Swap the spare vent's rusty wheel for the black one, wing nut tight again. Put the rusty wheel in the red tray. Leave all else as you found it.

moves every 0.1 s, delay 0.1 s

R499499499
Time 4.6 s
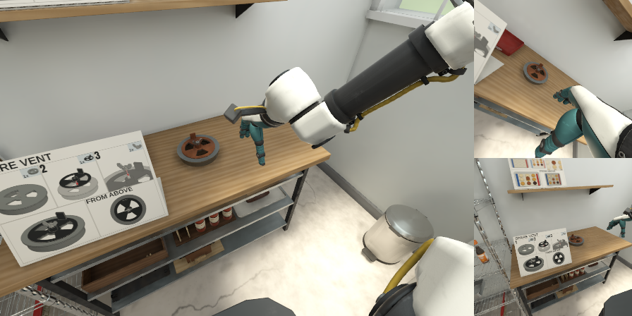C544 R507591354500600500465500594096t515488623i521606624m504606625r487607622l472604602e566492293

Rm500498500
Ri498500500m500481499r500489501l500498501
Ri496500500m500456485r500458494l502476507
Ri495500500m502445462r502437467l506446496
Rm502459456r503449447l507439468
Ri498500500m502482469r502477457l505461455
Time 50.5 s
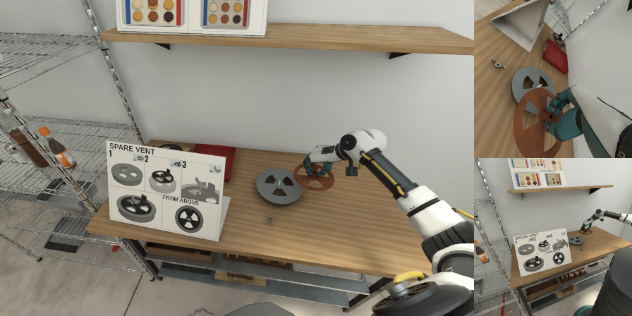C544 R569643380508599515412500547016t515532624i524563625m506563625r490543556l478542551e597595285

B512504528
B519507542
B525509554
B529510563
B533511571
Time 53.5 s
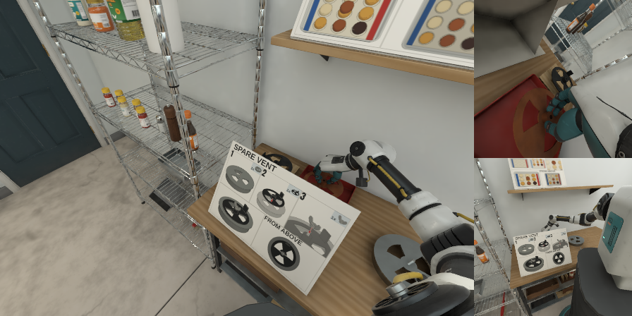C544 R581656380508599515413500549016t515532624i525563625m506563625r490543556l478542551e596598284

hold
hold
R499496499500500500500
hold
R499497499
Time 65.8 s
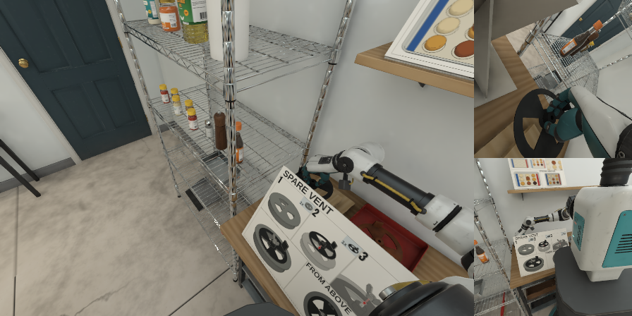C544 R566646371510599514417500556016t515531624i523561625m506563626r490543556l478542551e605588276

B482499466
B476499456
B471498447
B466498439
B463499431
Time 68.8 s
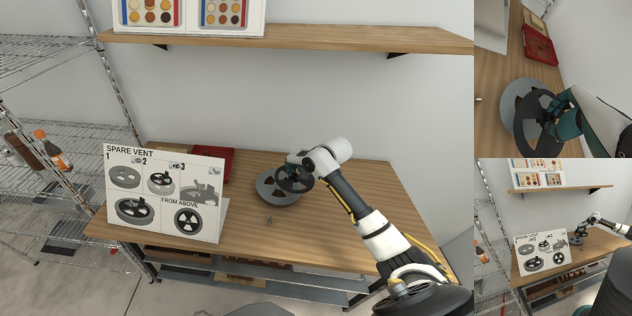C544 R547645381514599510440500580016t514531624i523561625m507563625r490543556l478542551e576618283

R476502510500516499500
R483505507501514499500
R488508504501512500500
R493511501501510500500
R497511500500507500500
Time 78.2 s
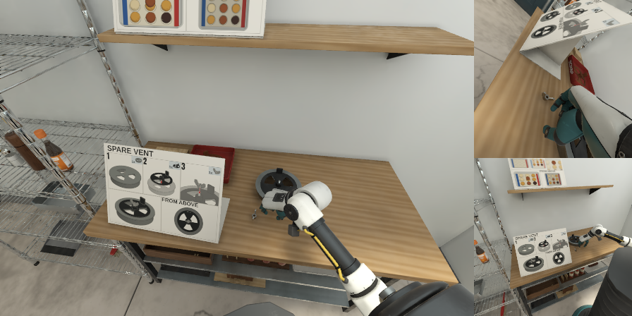C543 R527664350508598515412500548019t515523624i515571626m506543574r490540566l478539560e573628260

hold
R486495503500496500500
R474493506500492500500
R468493508500491500500
R471496507500492500500
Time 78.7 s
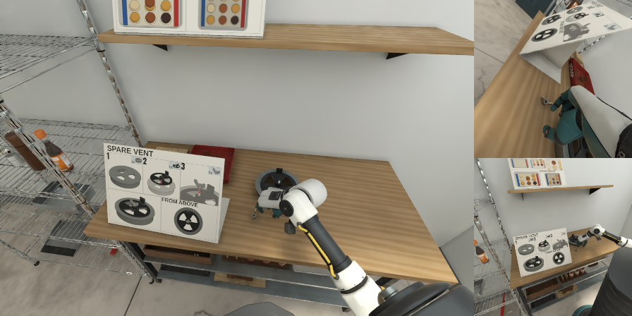C543 R520663351507598516409500542019t515523624i515571626m506543574r490540566l478539560e563632263

R477500506500492500500
R484504504500493500500
R491504502
hold
hold
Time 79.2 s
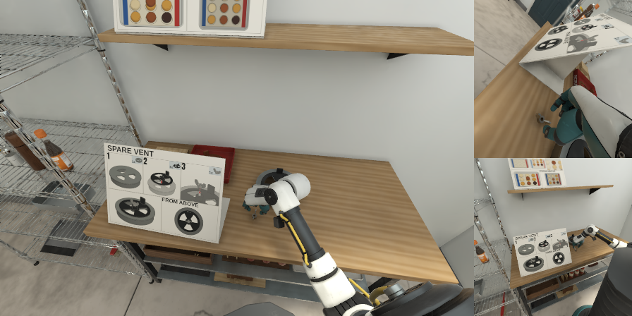C543 R512664354505599516405500532019t515523624i515571626m506543574r490540566l478539560e554634266

hold
hold
R500508500500499500500
R500518500
R500521499
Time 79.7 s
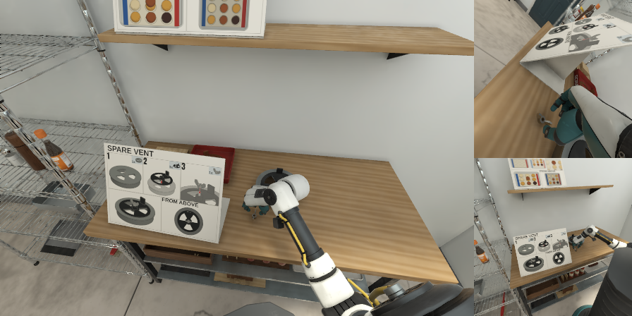C543 R512668354505599516405500532019t515523624i515571626m506543574r490540566l478539560e554634266

R499516499
R499508499
hold
hold
Rt500505500i500494500
hold
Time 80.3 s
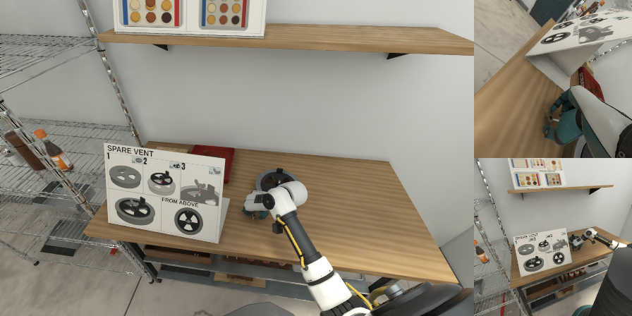C543 R512672354505599516405500532019t515523624i515570626m506543574r490540566l478539560e553634265

Ri500494500
Rt500504500i500494500
Rt500504500i500494500
Rt500504500i500494500
Rt500504500i501493500
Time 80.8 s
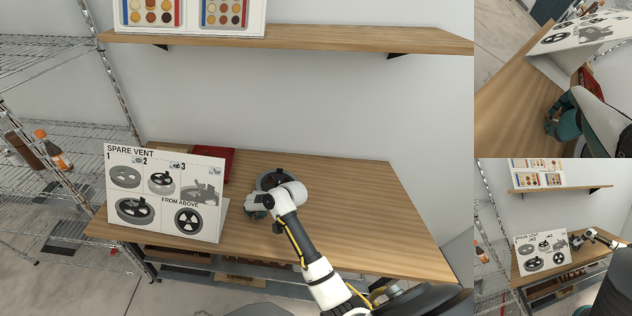C543 R512672354505599516405500532007t515530624i515561626m506543574r490540566l478539560e553634265

Rt500501500i500497499
Rt500505498i501493497m500500499r500500499l501500499
Rt501510497i502490496m500500497r500500497l501500497
Rt501511497
Rm500500497r500500497l501500497
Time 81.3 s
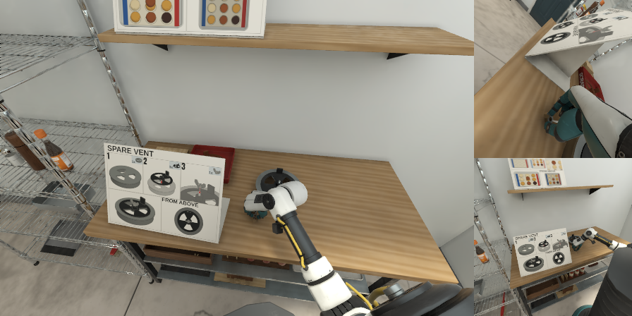C543 R512672354505599516405500532004t515531624i516558625m506544572r490540564l479539558e553634265

Rt501507498i501494498m500500497r500500497l501500497
Rt501504499i500497499m500500497
Rm500500497r500501498l500501498
Ri500496499
R499493500
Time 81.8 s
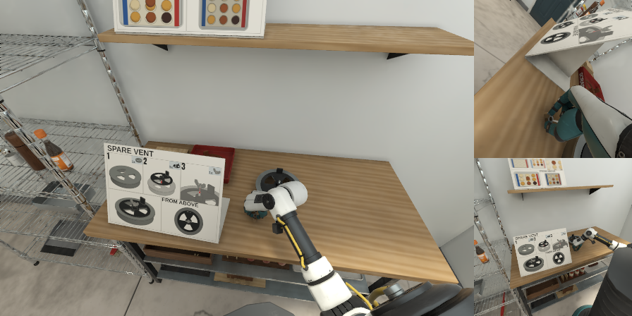C543 R512672354505599516405500532005t515531624i516559625m507544568r490541560l479540554e553634265

R499483500500503499500
R502473503501506499500
R505470507500509500500
R510469513500512500500
R516470520500514500500
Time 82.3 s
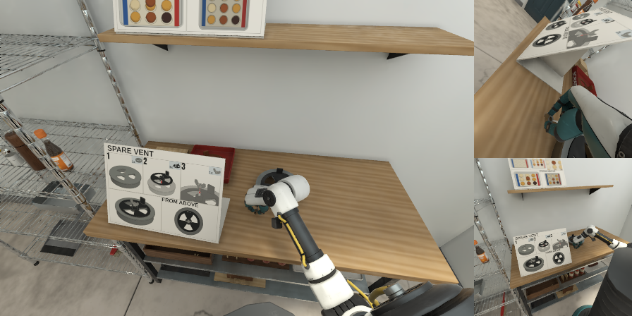C543 R514662356507598516409500540005t515531624i516559626m507544568r490541560l479540554e555633268

R521472527500515500500
R527475533500516500500
R529479537500517500500
R531483538500517499500
R529489536500517499500
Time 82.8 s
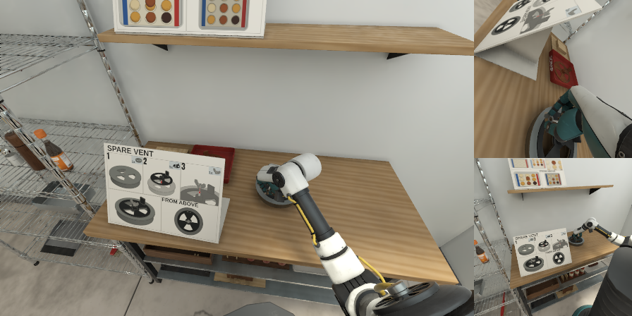C543 R527650371511599513423500564004t515531624i516559626m507544568r490541560l479540554e562626280

R525495531501516499500t500506499i501494498
R519502524501515500500i501493498m500500499r499501499l500501499
R514507517501513500500t500508498i501492498m500501498r499501498
R509510510501511500500t501509497i501492497m500500497r500501498l500501498
R504513505501508499500t501510497i501491497m500500497r500501498
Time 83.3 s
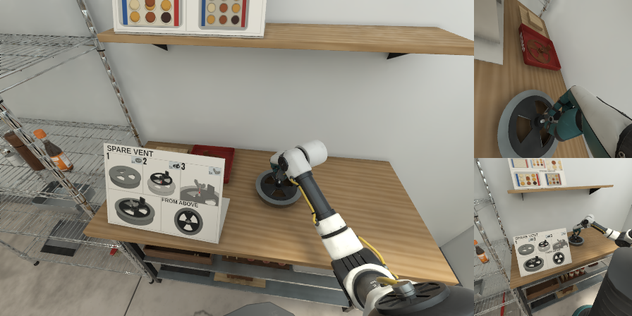C544 R538651384514599510442500582004t515532624i516558626m507544566r490542559l479541553e561624286

R501511501500505499500t501506498i501494498m500500498r500501498
Rt501503499i501497499m500501500r500500499
Rm500500502r500499501l500499501
Rt501504499r500499502l500499502
Ri500496499m500499502
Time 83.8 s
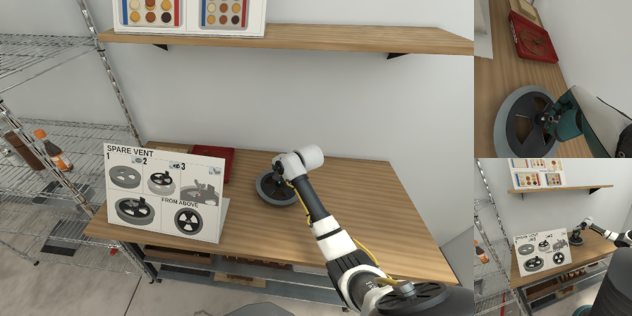C543 R539655385515598509448500585005t515531624i516558625m507544566r490542558l478541553e559625285

hold
hold
hold
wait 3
R499498498500501500500
hold
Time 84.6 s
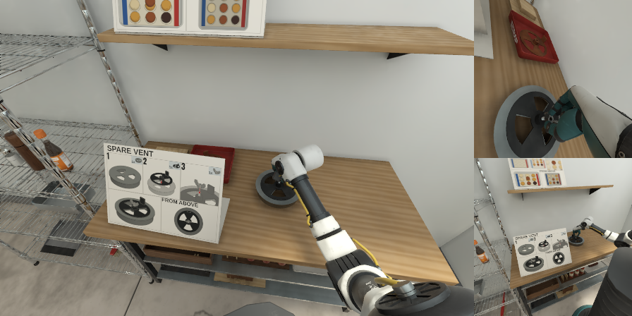C543 R539655385515598509448500585004t516531624i516559626m507544567r490542559l478540554e559625285

hold
hold
R499499500
R498501500
R497502500
R497502500
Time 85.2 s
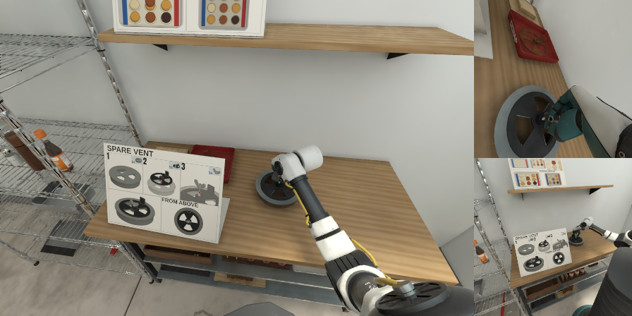C543 R539656385515598509448500586004t516531624i516559626m507544567r490542559l478540554e558625285

R498501500
R499501499
R500501499
R500501499
R499501499
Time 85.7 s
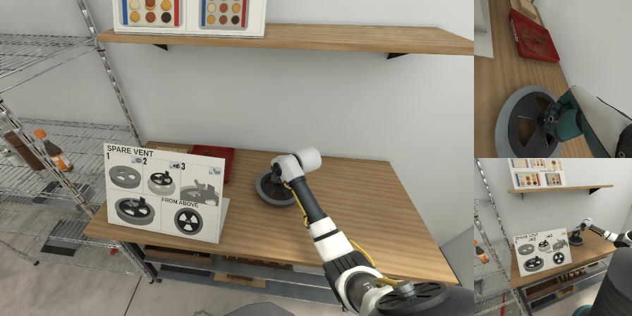C543 R538657386515598509448500586005t516531624i516559626m507544567r490542559l478540554e557626285

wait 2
Rt499503499i500497499m500500501r500500501
Rt500501500i500499500
Rt500499500i500501500m500500499r500500499
Rt501497500i500503500m500500499r500500499
Rt500495500i499505500
Rt500494500i499509499m500500502r500500502l500500502
Rt499498500i499507500m500500505r500499505l500499504
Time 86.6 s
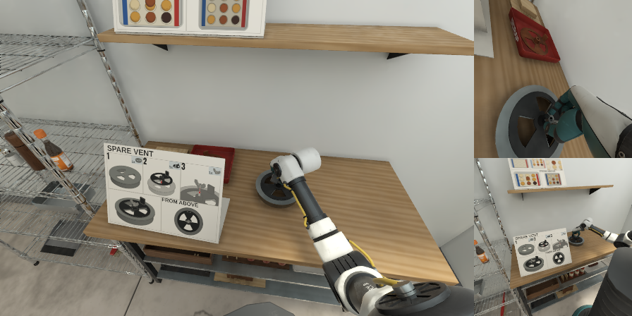C543 R538658386515598509448500586010t516527624i515562626m507544566r490541559l478540554e557626285

Ri500504500
R499497499t499499500i500503500m499500505r500499504l501499503
R499489499501501501500m499500502r500500502
R500480499502504501500i500501500m500500502r500500502l501500501
R500476499504509502500m500500502l500500501
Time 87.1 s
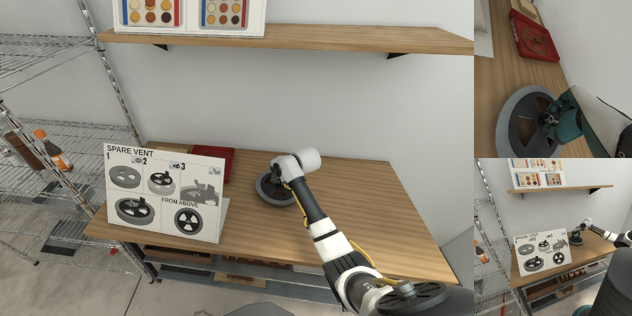C544 R538655386514599509449499586016t515525624i515569625m506543573r490540565l479539559e558625285

R499479498505514504500
R498483497505517505500
R498486498505516505500
R498489499505514504500
R498492498505512503500
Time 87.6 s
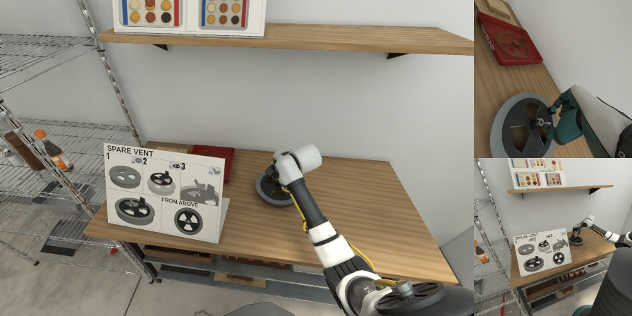C543 R538647385510598514472489595017t515524624i515570625m506543574r490540566l478539559e557627282

R498494498504512502500
R498494498504511502500
R497495498504511503500
R498496498504510503500
R498497498503510503500
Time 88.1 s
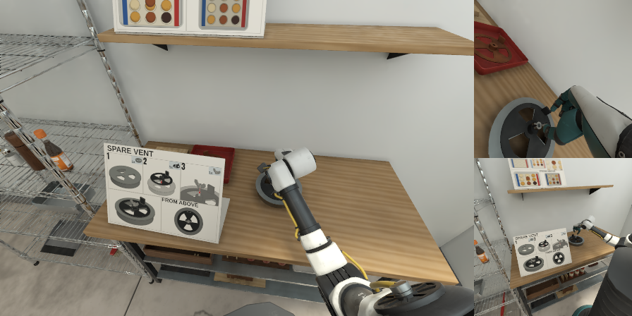C543 R537645385509598520493481598017t515524624i515570625m506543574r490540566l478539559e552630279

R498498499503511503500
R497499498504511503500
R497499498504511502500
R497499498504511502500
R497500499504511503500
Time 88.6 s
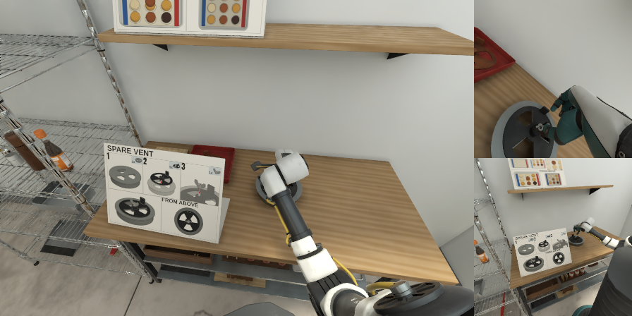C543 R537644385508597524512475596017t515524624i515570625m506543574r490540566l478539559e546632276

R497501498504510503500
R497502498503510503500
R497503498503511503500
R497503498504512503500
R497504498505514503500
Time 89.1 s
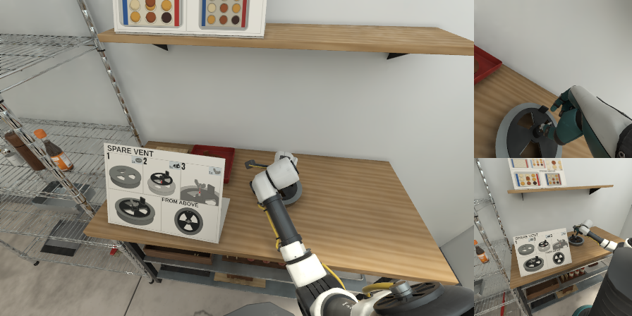C543 R535646385507595529532470590017t515524624i515570625m506543574r490540566l478539559e539633274

R497505498505515504500
R497504498504511503500
hold
hold
hold
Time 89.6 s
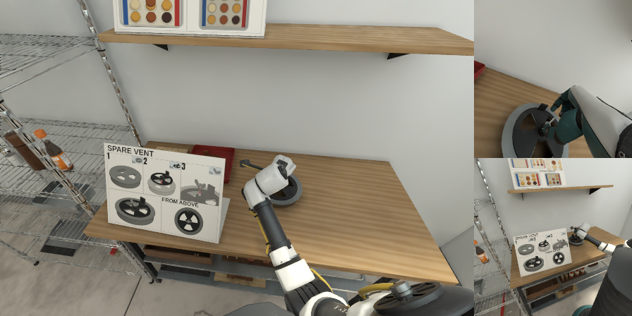C543 R535648384509594533548467581017t515524624i515570625m506543574r490540566l478539559e535634273

hold
hold
Rt512505501i500504501m500500504r500500501
Rt538523494i500533497m499509529r500499513l500500504
Rt550542479i503555486m497550550r496522546l498505525
Rt538557462i508558477m497595532r493573549l488538544
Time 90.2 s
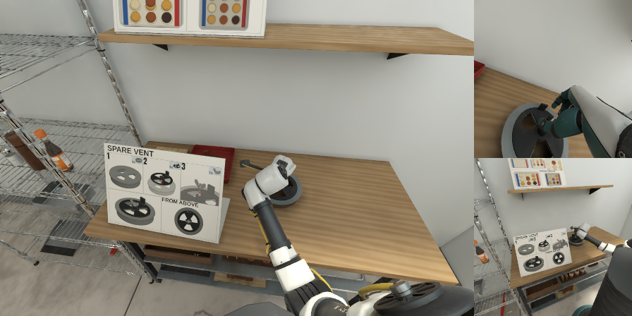C543 R535648384509594533548467581018t552544619i516601623m505554607r490540585l476538568e535634273

Rt505559456i510540476m499594501r492603514l485575527
Rt490540469i508517487m500557480r495576490l484578498
Rt489519484m501518487r500532483l488547481
Rt495502499i499496504m501498501r501504497
Rt498487509i492466523m500463517r502480512l499499500
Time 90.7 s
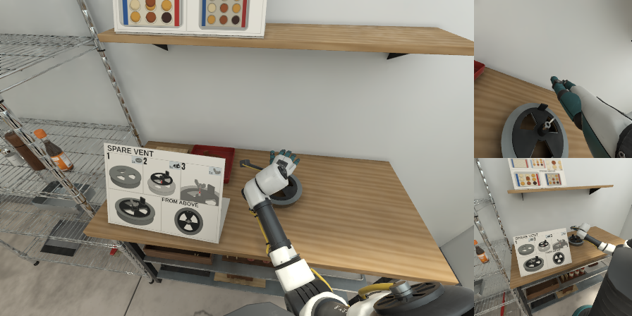C543 R535648384509594533548467581025t559602575i526638602m504646609r483638604l461622586e535634273

Rt490473514i490432527m500415504r504435513l504462518
Rt478460509i494420516m501408468r506408480l513426503
Rt468455498i499442502m502440451r506428454l516426472
Rt476469493r503468456l508457459
Rt485483495m501497487r501494479l505488473
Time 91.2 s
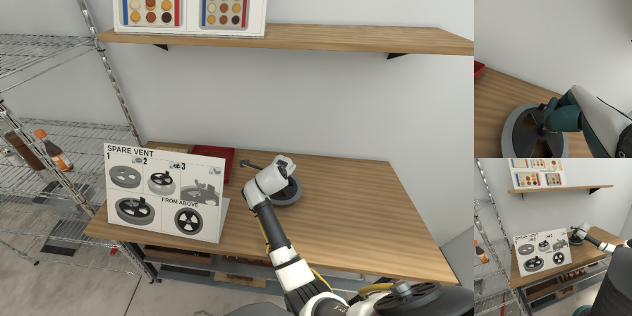C543 R535648384509594533548467581000t529550585i517551626m506545579r490540576l475539571e535634273

Rt493495496i500498499m501499495r500499493l503499492
R500499500t497498498r500500494l501500495
R500503503t498498498i500498500
R501508506i500497499
R502512508i500499500
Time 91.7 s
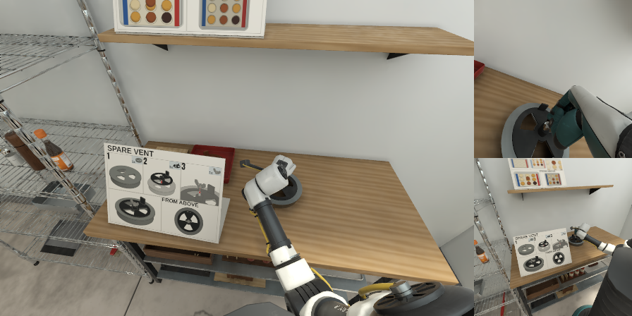C543 R535650386509594533548467581000t521544580i517548624m506544574r490540566l478539560e535634274

R504513509
R508513509i500502501
R512511507
R516507502
R518502496
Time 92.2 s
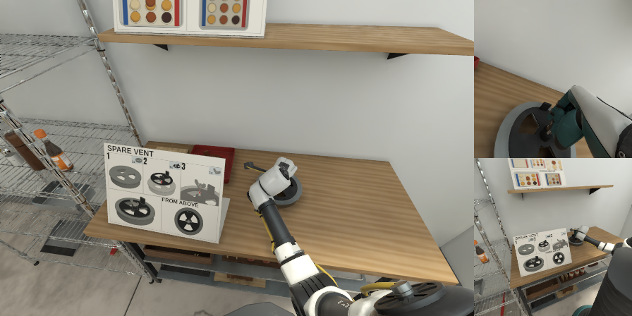C543 R540656390509594533548467581000t521544580i518548625m506544574r490540566l478539560e540633276

R516499488
R511497482
R503498478
R495498479
R486499483i500498499
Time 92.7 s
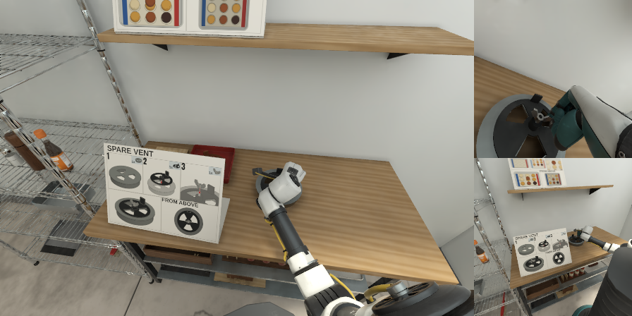C543 R544657382509594533548467581000t521544580i517550625m506544574r490540566l478539560e545635268

R480499490i500497499
R478499499
R479499507i500498499
R485498515i500496499
R492498520i500496499
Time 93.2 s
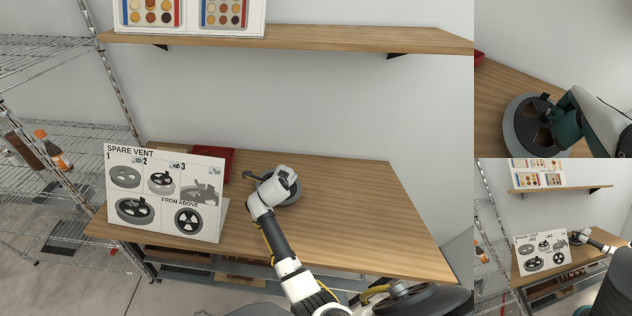C543 R535657382509594533548467581000t521544580i517547624m506544574r490540566l478539560e536635270

R502498521i500499500
R510499518i499500500
R517499511i500501500
R520499503
R520499494
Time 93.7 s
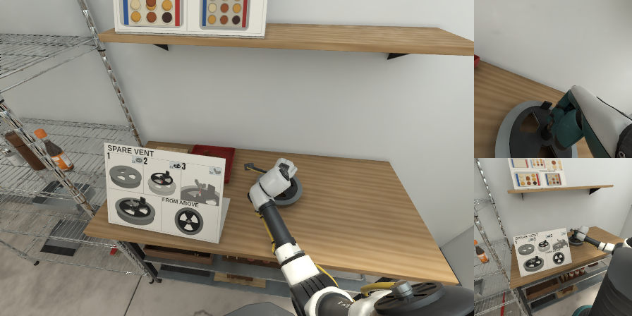C543 R541657390508594533548467581000t521544580i518541622m506544574r490540566l478539560e541633275

R516499486i498507503
R509499479i498506502
R501498476
R491498479
R484499484i499502500
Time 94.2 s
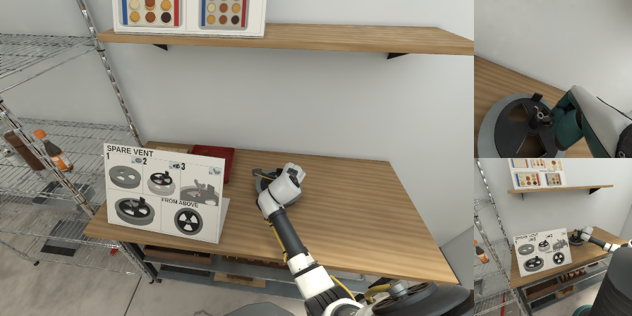C543 R543657381509594533548467581000t521544580i517548625m506544574r490540566l478539560e544635268

R479499493
R478499502
R482499511
R487499517
R496498520
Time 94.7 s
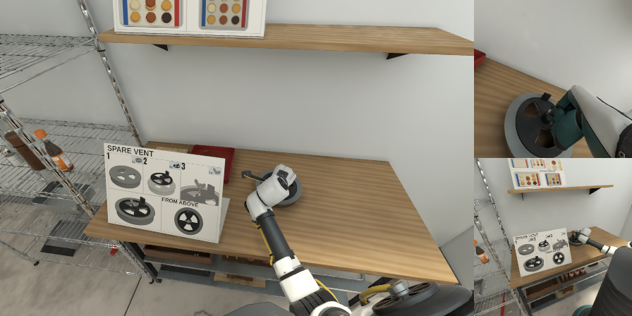C543 R535657383509594533548467581000t521544580i517546624m506544574r490540566l478539560e536635270

R504498520i499504501
R513499515
R518499509i499504501
R520499500i498507502
R519498491i498508502
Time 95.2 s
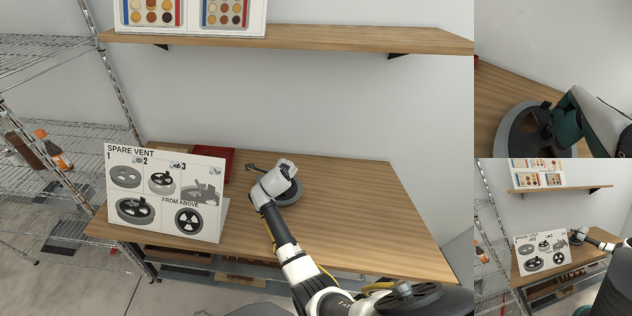C543 R541657390508594533548467581000t521543580i518545624m506544574r490540566l478539560e541633275

R514498483i499506502
R507499478i498506502
R497499478
R489498481i499501500
R482498488i499500500
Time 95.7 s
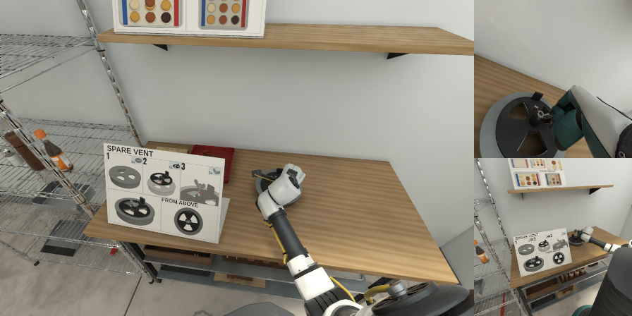C543 R543657381509594533548467581000t521544580i516556627m506544574r490540566l478539560e544635267

R478499495i500498500
R478499505i500496499
R482499513
R489498520i500496499
R497499523i500497499
